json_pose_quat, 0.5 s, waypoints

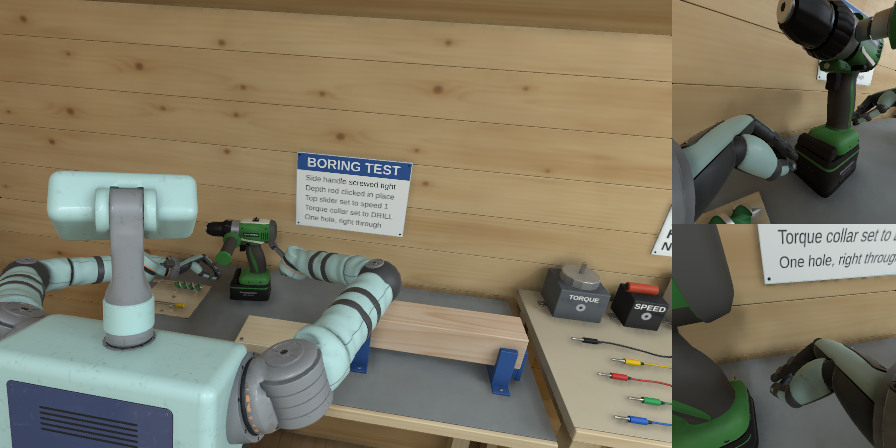R 700 -53 91, 29 64 -71, 86 -50 -9, 1, tips 12 33 103, 19 45 106, 3 48 106. L 669 148 66, 5 -82 -57, -96 11 -25, 0, tips 10 -33 104, 18 -40 105, 3 -42 105. Base. Camera -346 -344 776, 89 12 -43, 16 -99 5
{"right": {"position": [0.700, -0.053, 0.091], "rotation": [0.227, -0.810, -0.446, -0.307], "gripper": 0.001, "thumb": [0.012, 0.033, 0.103], "index": [0.019, 0.045, 0.106], "middle": [0.003, 0.048, 0.106]}, "left": {"position": [0.669, 0.148, 0.066], "rotation": [0.263, 0.547, -0.696, 0.383], "gripper": 0.000, "thumb": [0.010, -0.033, 0.104], "index": [0.018, -0.040, 0.105], "middle": [0.003, -0.042, 0.105]}, "base": [0.000, 0.000, 0.000]}

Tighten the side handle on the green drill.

{"right": {"position": [0.702, -0.077, 0.139], "rotation": [0.268, -0.756, -0.510, -0.310], "gripper": 0.024, "thumb": [0.012, 0.020, 0.104], "index": [0.019, 0.060, 0.106], "middle": [0.003, 0.059, 0.105]}, "left": {"position": [0.616, 0.152, 0.116], "rotation": [0.158, 0.407, -0.742, 0.509], "gripper": 0.018, "thumb": [0.011, -0.022, 0.105], "index": [0.018, -0.055, 0.106], "middle": [0.003, -0.056, 0.105]}}
